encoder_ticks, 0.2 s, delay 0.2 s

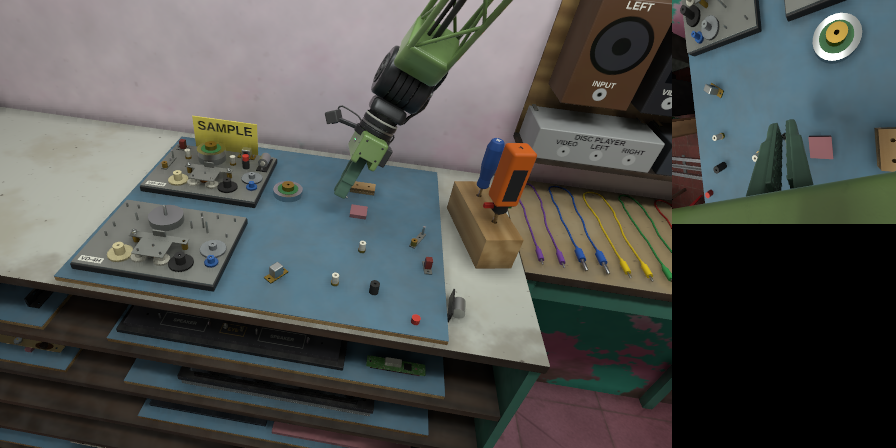R joints 9 47 99 43 43 88, 904 -19 72, 8 45 -89, 76 -60 -24, 8. Torso joints 620. Base. Camera 386 444 556, 58 -52 -62, -62 -78 8
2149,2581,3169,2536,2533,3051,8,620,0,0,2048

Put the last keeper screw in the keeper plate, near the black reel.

2117,2611,3183,2847,2618,2771,0,619,0,0,2048
